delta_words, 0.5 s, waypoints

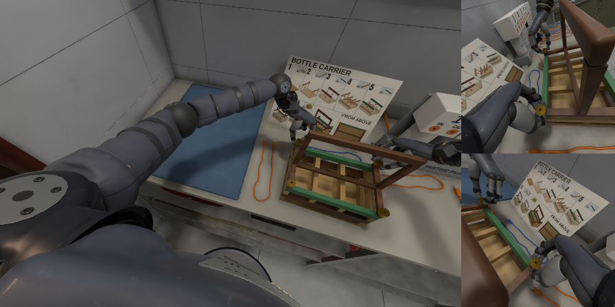R 503 505 316, -27 96 -4, -11 1 99, 19, tips 15 30 124, 24 64 125, 7 64 125, -9 40 60, -21 40 54. L 252 505 411, 1 96 -28, -100 -1 -6, 18, tips 15 -29 124, 24 -62 126, 6 -62 124, -10 -40 61, -21 -40 55. Base. Head 25 55. Camera 643, 0 82 57, 100 0 0

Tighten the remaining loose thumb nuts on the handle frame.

R near 2 tipaway 1 cw 29 close 15t500507498i499495499m500494498r499502497l500501497 L cw 29 close 15t501494498i498507498m500502499r500499497l500499496 B500500500 E501499
